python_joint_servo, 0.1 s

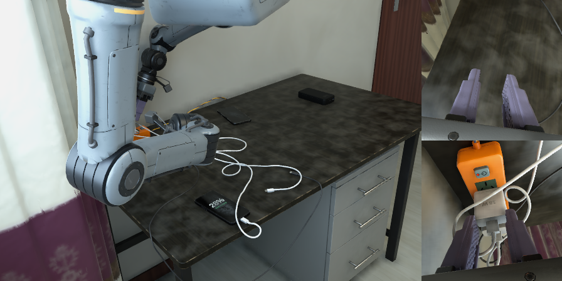R joints 28 41 -28 49 -62 -5 6, 525 -394 842, 28 45 -85, -84 54 0, 35. L joints 12 10 -99 89 56 -50 -157, 266 -107 845, 63 -29 -72, -42 -91 0, 30. Torso joints 572. Base. Camera -260 692 1380, 37 -81 -45, -92 -38 -7
right.servo_j([0.487, 0.717, -0.487, 0.859, -1.080, -0.086, 0.107])
right.gripper.move(0.035)
left.servo_j([0.201, 0.173, -1.728, 1.561, 0.984, -0.870, -2.746])
left.gripper.move(0.030)
torso.move(0.572)
base.move(0.000, 0.000, 0.000)

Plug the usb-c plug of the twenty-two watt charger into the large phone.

right.servo_j([0.422, 0.782, -0.430, 1.018, -1.119, -0.107, 0.195])
